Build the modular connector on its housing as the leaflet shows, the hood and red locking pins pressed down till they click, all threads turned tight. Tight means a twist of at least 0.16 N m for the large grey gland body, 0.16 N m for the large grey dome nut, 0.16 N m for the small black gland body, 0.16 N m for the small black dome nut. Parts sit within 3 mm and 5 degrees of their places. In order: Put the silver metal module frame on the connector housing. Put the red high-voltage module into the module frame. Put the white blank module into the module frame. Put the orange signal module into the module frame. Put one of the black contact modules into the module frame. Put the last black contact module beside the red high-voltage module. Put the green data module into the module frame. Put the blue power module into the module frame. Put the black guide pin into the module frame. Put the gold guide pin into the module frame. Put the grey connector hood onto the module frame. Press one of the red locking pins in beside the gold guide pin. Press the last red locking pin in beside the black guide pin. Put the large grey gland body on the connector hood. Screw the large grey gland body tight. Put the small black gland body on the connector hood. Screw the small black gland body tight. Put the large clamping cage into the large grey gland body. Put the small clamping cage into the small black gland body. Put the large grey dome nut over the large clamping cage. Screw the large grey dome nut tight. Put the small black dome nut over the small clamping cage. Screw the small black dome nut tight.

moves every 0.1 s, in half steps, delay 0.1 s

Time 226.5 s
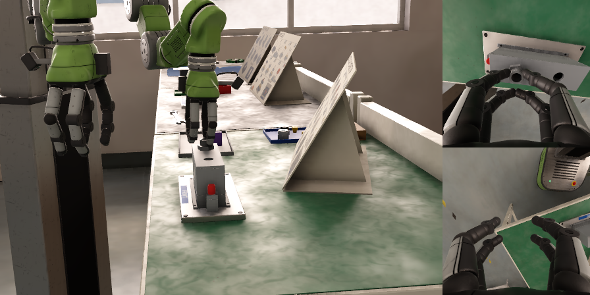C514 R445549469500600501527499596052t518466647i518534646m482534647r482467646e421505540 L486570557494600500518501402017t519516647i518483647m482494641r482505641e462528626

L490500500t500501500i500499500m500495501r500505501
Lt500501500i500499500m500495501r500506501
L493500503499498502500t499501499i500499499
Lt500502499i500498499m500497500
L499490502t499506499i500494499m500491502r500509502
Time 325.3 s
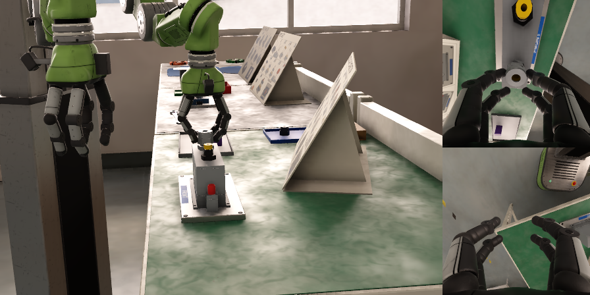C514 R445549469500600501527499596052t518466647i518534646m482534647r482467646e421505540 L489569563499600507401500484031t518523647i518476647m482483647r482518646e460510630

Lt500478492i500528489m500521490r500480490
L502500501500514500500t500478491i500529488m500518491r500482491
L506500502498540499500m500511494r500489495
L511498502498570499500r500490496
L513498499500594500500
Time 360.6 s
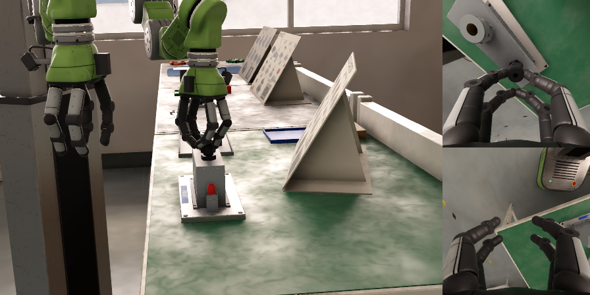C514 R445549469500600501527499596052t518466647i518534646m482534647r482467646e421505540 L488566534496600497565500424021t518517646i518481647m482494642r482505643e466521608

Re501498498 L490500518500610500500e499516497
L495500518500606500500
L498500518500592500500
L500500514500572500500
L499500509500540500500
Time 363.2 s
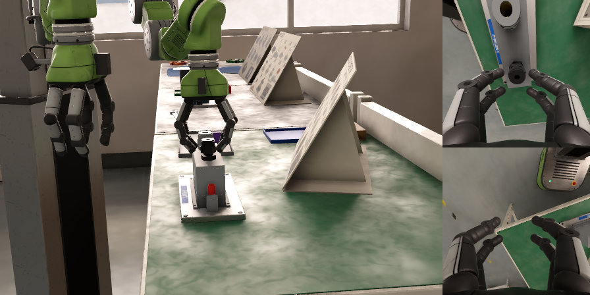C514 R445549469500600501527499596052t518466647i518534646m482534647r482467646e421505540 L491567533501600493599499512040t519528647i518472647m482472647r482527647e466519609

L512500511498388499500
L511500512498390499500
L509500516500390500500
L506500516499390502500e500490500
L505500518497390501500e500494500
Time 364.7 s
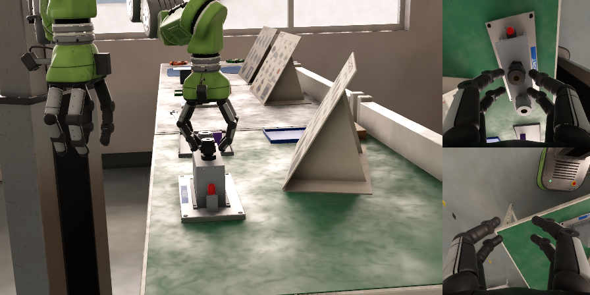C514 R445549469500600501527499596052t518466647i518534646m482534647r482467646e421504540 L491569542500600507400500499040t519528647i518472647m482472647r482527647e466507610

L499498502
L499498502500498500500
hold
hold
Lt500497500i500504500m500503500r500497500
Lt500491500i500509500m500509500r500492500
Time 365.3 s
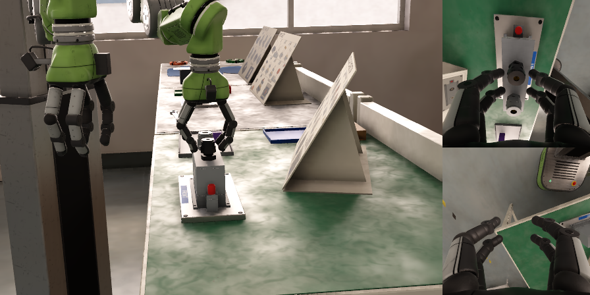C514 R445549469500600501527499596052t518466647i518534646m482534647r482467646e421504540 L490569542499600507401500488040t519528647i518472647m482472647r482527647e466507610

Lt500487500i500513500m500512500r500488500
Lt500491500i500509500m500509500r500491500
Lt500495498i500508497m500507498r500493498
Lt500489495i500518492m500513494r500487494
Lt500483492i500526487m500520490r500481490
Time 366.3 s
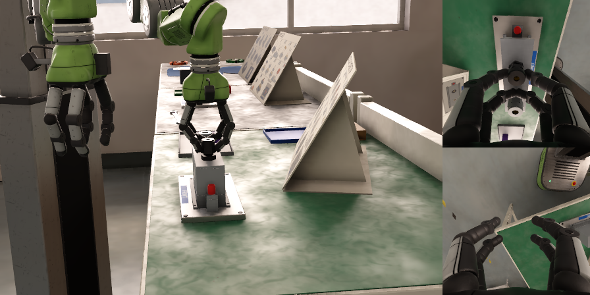C514 R445549469500600501527499596052t518466647i518534646m482534647r482467646e421504540 L491569542500600507400500502023t519519647i518480647m482495642r482506642e466508610

L514498497500600500500
L512498493500608500500
L510498492500610500500
Re502500501 L507498490500610500500e501526498
L505498489500610500500
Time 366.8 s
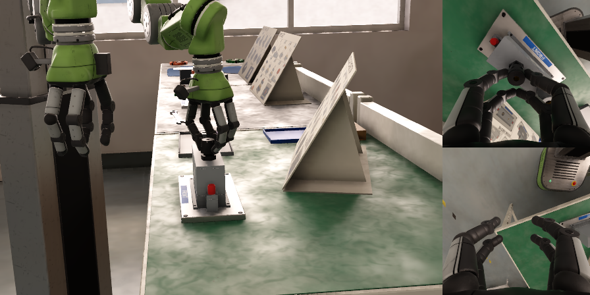C514 R445549469500600501527499596052t518466647i518534646m482534647r482467646e421504540 L495569540506600504444500583023t519519646i518480647m482495642r482506642e466513610

L502498487499610502500
L499498487499610502500
L493498488498610499500
L491498489498610499500
L490498490500610500500
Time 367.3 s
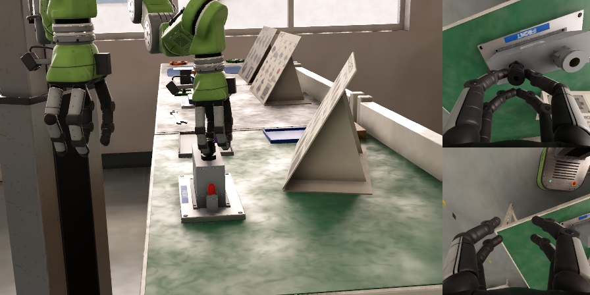C514 R445549469500600501527499596052t518466647i518534646m482534647r482467646e421504540 L495569535506600497543500590023t519519646i518480647m482495642r482506642e466518610

L486498493500610500500
L483498496500612500500
L484498499500610500500
L483498503500610500500e501514496
Re502506497 L482498505500610500500e501514496
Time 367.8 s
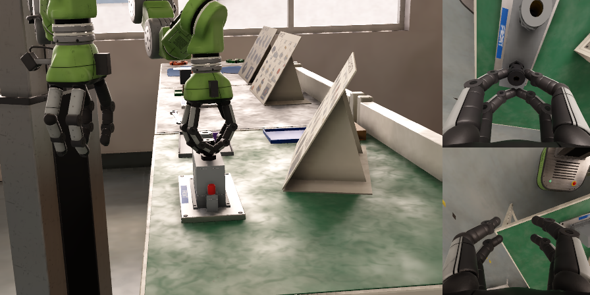C514 R445549469500600501527499596052t518466647i518534646m482534647r482467646e421505540 L492569533501600493600500510023t519519646i518480647m482495642r482506642e466521609

Re501500498 L484498509500610500500e501510496
L485498511500610500500e501504498
Re501498498 L487498515500610500500e501506496
L490498518501610498500
L493498517501610498500
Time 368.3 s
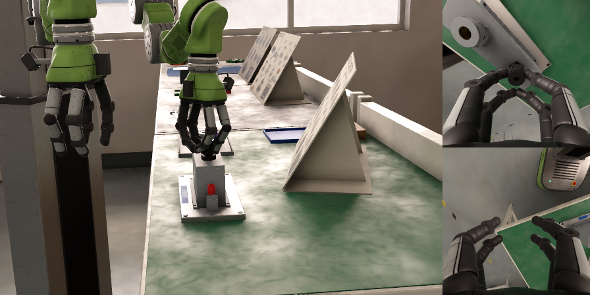C514 R445549469500600501527499596052t518466647i518534646m482534647r482467646e421505540 L487569534494600496559500419022t519519647i518481647m482495642r482506642e466523609

L495498518500606500500
L499498516500592500500
L501498513500570500500
L500498510500538500500
L501498506500512500500
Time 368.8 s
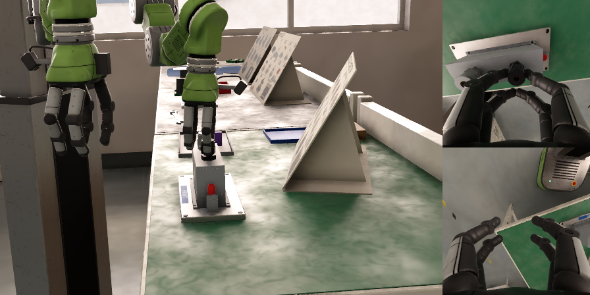C514 R445549469500600501527499596052t518466647i518534646m482534647r482467646e421505540 L487569538493600501481500402022t519519647i518481647m482495642r482506642e467524608

hold
hold
L501498503500502500500t500490497i500514495m500506497r500494497
L501498503500504500500t500499500i500501500m500501500r500499500
Lt500501500i500499500m500499500r500501500
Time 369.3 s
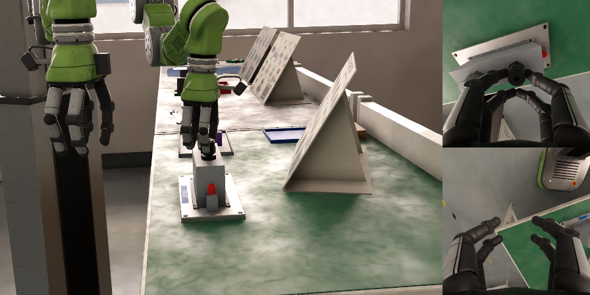C514 R445549469500600501527499596052t518466647i518534646m482534647r482467646e421505540 L487569538493600502477500403024t519520647i518480647m482494643r482506642e467524608

L501498503501496498500t500501500i500499500m500499500r500502500
Lt500501500i500498500m500498500r500502500
L499498502500494500500t500502499i500498500m500497500r500502500
L498498499498472499500t500508499i500493499m500486502r500514502
L496500495498444499500m500483503r500516503
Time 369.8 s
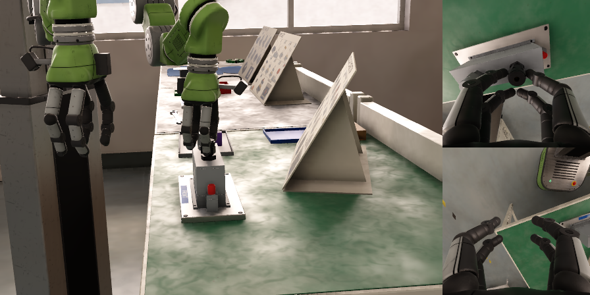C514 R445549469500600501527499596052t518466647i518534646m482534647r482467646e421505540 L487569538493600501488500401033t519525647i518476647m482488643r482512643e467524608

L498500492500418500500t500504500m500485503r500514503
L502500489499400502500t500499500r500508502
L506498487500392500500m500496501r500505501
L508498488500390500500m500498500
L508498491498392499500m500498500e499498502
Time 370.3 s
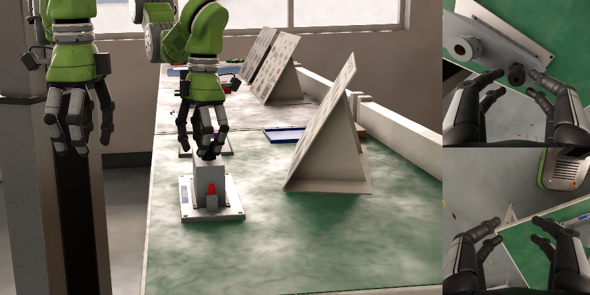C514 R445549469500600501527499596052t518466647i518534646m482534647r482467646e421505540 L488569534495600496571501429040t519528646i518472646m482473646r482527646e467521608

L512498496498390499500e498500503
L513498499500390500500e500496500
L514498500500392500500
L515500503500392500500
L513498506500390500500
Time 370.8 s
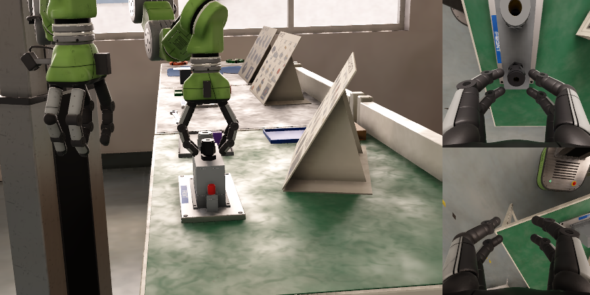C514 R445549469500600501527499596052t518466647i518534646m482534647r482467646e421505540 L492569533501600494597500524040t519528646i518472646m482472646r482528646e467520609

L512498511498390499500
L511498512498390499500
L508498513500392500500
L506498516500392500500
L503498517500390500500
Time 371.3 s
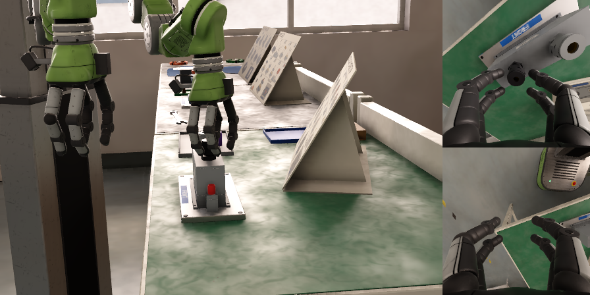C514 R445549469500600501527499596052t518466647i518534646m482534647r482467646e421505540 L495569536507600498529500596040t519528646i518472646m482472646r482528646e466516610

L500500517500390500500e500490500
L498500518500390500500
L493498517500390500500
L490498518500390500500
L488498514500390500500
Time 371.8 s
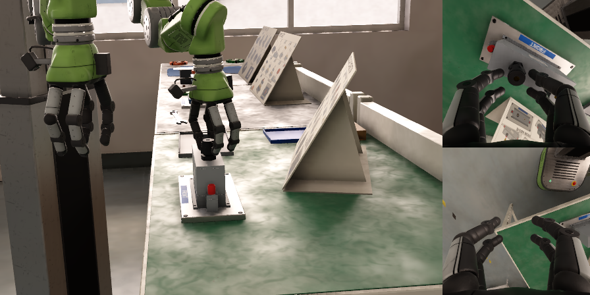C514 R445549469500600501527499596052t518466647i518534646m482534647r482467646e421505540 L494569540505600505432500574040t519528646i518472646m482472646r482528646e466512610

L486498510500390500500
L484500509500394500500
L487500505500410500500e500488500
L491498503500430500500e500496500
L493498503500460500500e500498500
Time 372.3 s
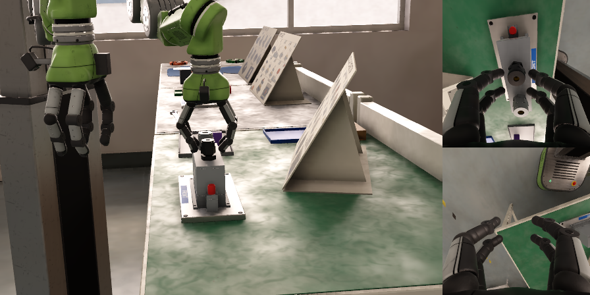C514 R445549469500600501527499596052t518466647i518534646m482534647r482467646e421505540 L491569541500600507400500494040t519528646i518472646m482472646r482528646e466508610

hold
hold
hold
Lt500495500i500505500m500505500r500495500
Lt500489500i500511500m500511500r500489500
Lt500488500i500512500m500511500r500488500
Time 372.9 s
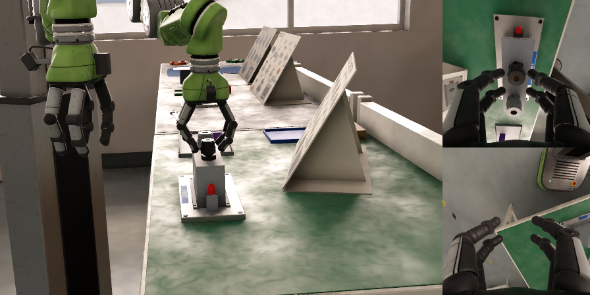C514 R445549469500600501527499596052t518466647i518534646m482534647r482467646e421505540 L490569542499600507401500488030t519522647i518476647m482477646r482523647e466507610

Lt500493500r500493500
Lt500496498i500506498m500504498r500496498
Lt500490495i500515493m500511495r500489494
Lt500484492i500524489m500519491r500481490
Li500523490m500515493r500485493
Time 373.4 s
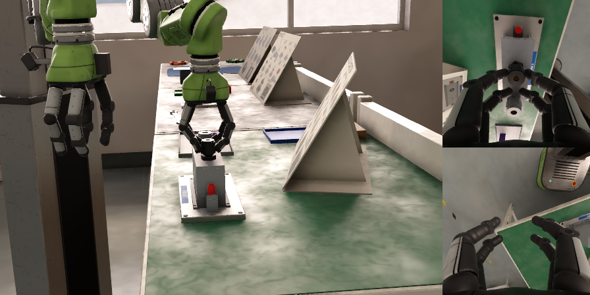C514 R445549469500600501527499596052t518466647i518534646m482534647r482467646e421505540 L491569542499600507401500488023t519519646i518480646m482493642r482506641e466507610

L501498503500514500500t500481493i500525490m500511495r500489496
L506496502498540499500m500510496
L509498501498568499500
L513498499500592500500
L513498495500606500500
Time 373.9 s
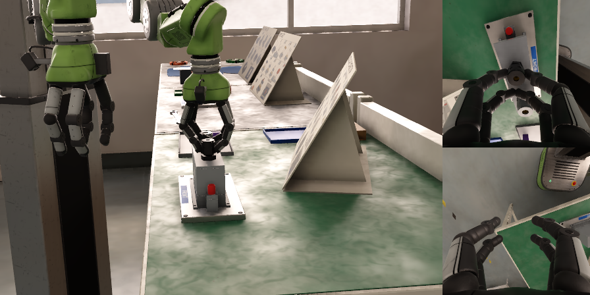C514 R445549469500600501527499596052t518466647i518534646m482534647r482467646e421505540 L493569541502600507406500535022t519519646i518480646m482494642r482505641e466510610

L513498492500610500500
L510498490500610500500
L506498487500610500500
Re500498500 L503498488498610499500e500526500
L499498487497610501500
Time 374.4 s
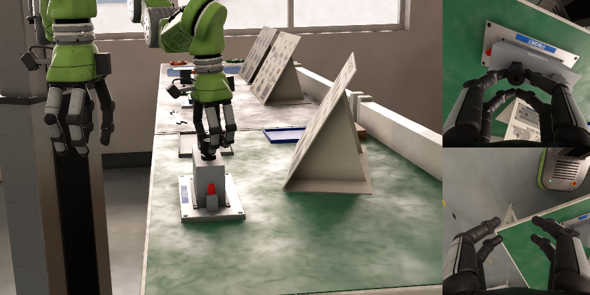C514 R445549469500600501527499596052t518466647i518534646m482534647r482467646e421504540 L496569538507600501482500598022t519519646i518480646m482494642r482505642e466515610

L496498488500610500500
L493498488500610500500
L491498489500610500500
L487498491500610500500
L485498494500610500500
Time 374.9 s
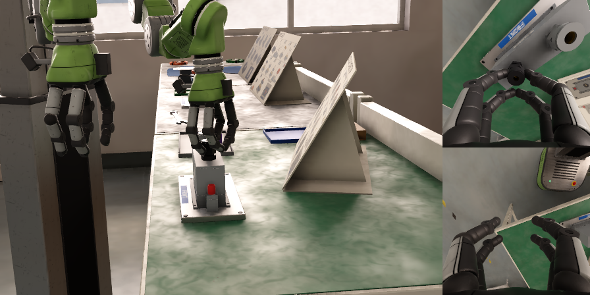C514 R445549469500600501527499596052t518466647i518534646m482534647r482467646e421504540 L494569534505600495575500566022t519519647i518480646m482494642r482505642e466519609

L483498496500610500500
L483498500500610500500
L482498505500610500500
L483498508500610500500e502514497
L483498510502610501500
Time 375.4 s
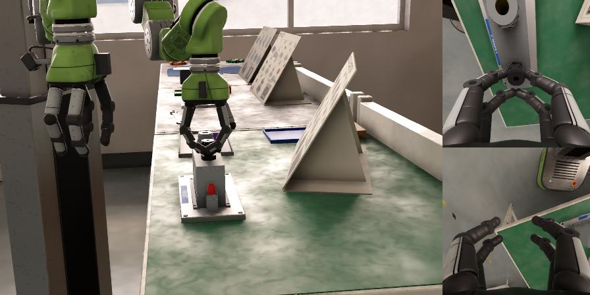C514 R445549469500600501527499596052t518466647i518534646m482534647r482467646e421505540 L490569533498600493595500469022t519519647i518480646m482494642r482505642e466521609

L487498513502612501500
L489498517500610500500
L492498519500608500500
L494498520500608500500
L498498518500600500500
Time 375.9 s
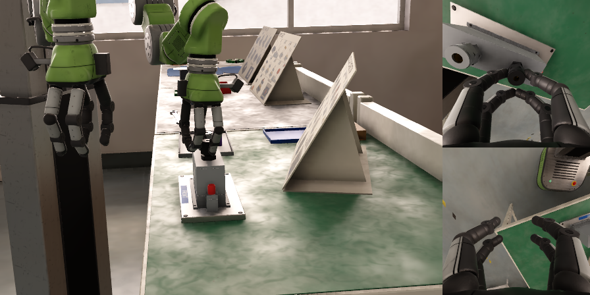C514 R445549469500600501527499596052t518466647i518534646m482534647r482467646e421505540 L487569536493600498522500402022t519519647i518481646m482494642r482505642e467523609

L500498514501582498500
L501498513501556498500
L500498507500524500500
hold
L501498503500500500500
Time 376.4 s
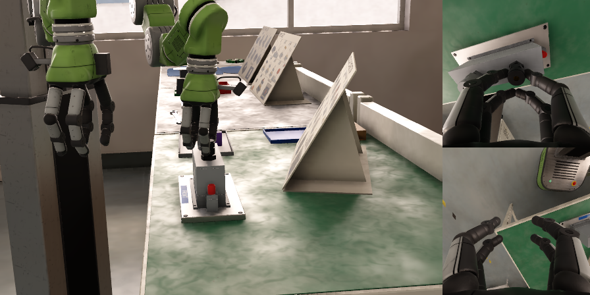C514 R445549469500600501527499596052t518466647i518534646m482534647r482467646e421505540 L487569538493600501479500402022t519519647i518480646m482494642r482505642e467524609

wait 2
L501498503500502500500t500491497i500513496m500505498r500495498
L499498504500504500500t500499500i500501500m500501500r500499500
L499498504500500500500t500501500i500499500m500499500r500501500
L501500503500496500500t500501500i500499500m500499500r500502500
Lt500501500i500498500m500498500r500502500
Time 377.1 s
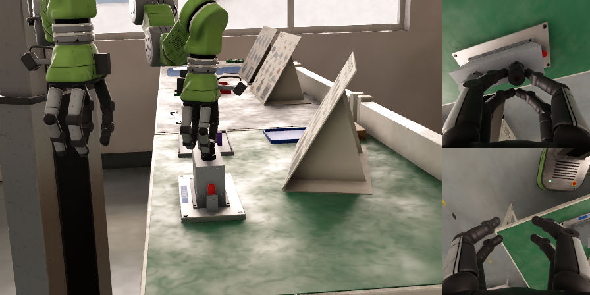C514 R445549469500600501527499596052t518466647i518534646m482534647r482467646e421505540 L487569538493600501478500402026t519521647i518479647m482492643r482506642e467524608

L499498502501494498500t500502500i500497500m500497500r500502500
L498498499501472498500t500508499i500492499m500487502r500514502
L498498496500446500500t500509499i500494500m500485503r500517504
L498498492497418501500t499504499i500497500m500486503r500515503
L501500488498400499500r500509502
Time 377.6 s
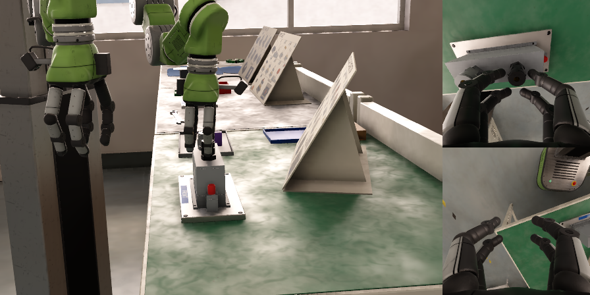C514 R445549469500600501527499596052t518466647i518534646m482534647r482467646e421505540 L487569537493600500508500400042t519530647i518472647m482479645r482521645e467523609

Re501498498 L506498487500392500500t500498500m500495501r500505501e501498498
L508498488500390500500
L510498492500390500500
L511500495500390500500r500501500
L514498497498390499500
